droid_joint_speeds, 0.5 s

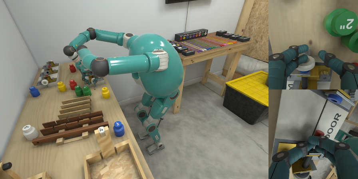R joints 117 63 -89 93 -57 94 30, 447 -173 925, -42 3 -91, -84 -39 37, 0, tips 0 -7 143, 12 -2 140, -12 11 146. L joints 119 31 -75 90 -83 91 82, 459 -56 924, 0 1 -100, 100 -4 0, 20, tips 0 19 146, 12 -18 147, -12 -18 147. Torso joints 404. Base. Camera 468 878 1443, -27 -77 -57, -92 38 -7

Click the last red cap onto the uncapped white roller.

[0.01, -0.03, 0.01, -0.01, 0.01, 0.00, 0.03, 1.00, 0.000, 0.001, 0.002, 0.000, 0.000, 0.000, 0.000, 0.000, 0.000, -0.01, 0.04, 0.00, 0.04, 0.00, 0.00, 0.00, 0.84, 0.000, 0.000, 0.000, 0.000, 0.000, 0.000, 0.000, 0.000, 0.000, 0.000, 0.000, 0.000, -0.002]
